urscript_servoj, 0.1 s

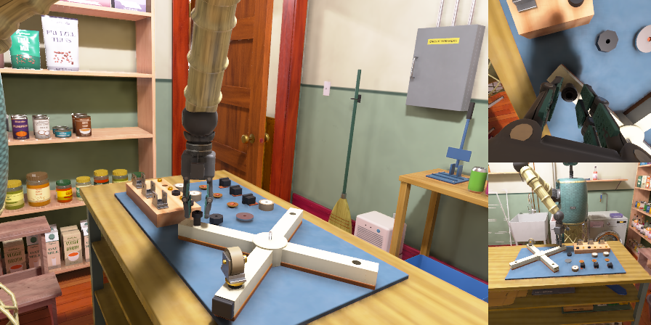R joints 130 23 27 124 -74 -37 12, 588 -142 102, 0 0 -100, 87 -50 0, 35. Torso joints 742. Base. Camera 205 -921 449, 54 81 -25, 84 -54 5
servoj([2.2605, 0.4046, 0.4718, 2.1698, -1.2964, -0.6376, 0.2049])
rq_move(175)
set_torso([0.742])
set_base([0.000, 0.000, 0.0000])

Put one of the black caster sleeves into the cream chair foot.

servoj([2.2723, 0.4090, 0.4773, 2.1724, -1.2806, -0.6478, 0.1938])
